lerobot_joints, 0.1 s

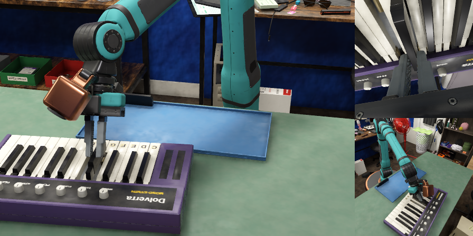R joints 15 4 101 18 51 -37, 771 -137 85, 47 12 -88, -24 97 0, 10. Camera 1556 345 660, -82 -31 -48, -35 94 -1
{"j1.pos": 15.1, "j2.pos": 3.7, "j3.pos": 101.2, "j4.pos": 17.8, "j5.pos": 50.8, "j6.pos": -37.2, "grip.pos": 9}

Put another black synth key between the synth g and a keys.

{"j1.pos": 15.0, "j2.pos": 4.2, "j3.pos": 102.0, "j4.pos": 18.1, "j5.pos": 49.5, "j6.pos": -37.7, "grip.pos": 0}
